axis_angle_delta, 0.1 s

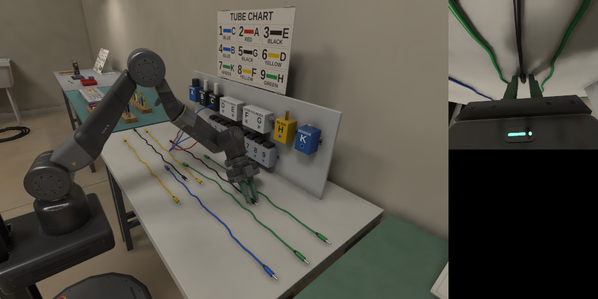R 605 -312 876, 0 -57 -82, 100 -1 0, 22. Base. Camera 106 -821 1422, 53 72 -45, 81 -59 1

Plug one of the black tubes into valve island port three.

position: 0.0 0.0 0.0; rotation: -0.65 -0.75 0.13 0.1; gripper: 0.0
base: 0.0 0.0 0.0
